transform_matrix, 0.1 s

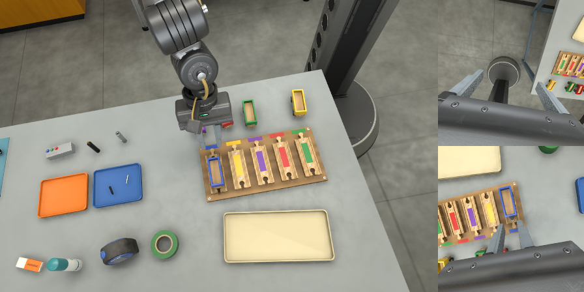R 450 -558 93, 31 3 -95, 8 -100 0, 26. L 457 -17 319, 0 0 -100, 0 -100 0, 110. Camera 728 -514 687, -41 -4 -91, 7 99 -8
right matrix: 0.946 0.085 0.312 0.450 0.081 -0.996 0.026 -0.558 0.314 0.001 -0.950 0.093; gripper: 0.026
left matrix: 1.000 0.000 0.000 0.457 0.000 -1.000 0.000 -0.017 0.000 0.000 -1.000 0.319; gripper: 0.110

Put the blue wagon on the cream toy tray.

right matrix: 0.946 0.084 0.313 0.453 0.080 -0.996 0.026 -0.560 0.314 0.001 -0.950 0.077
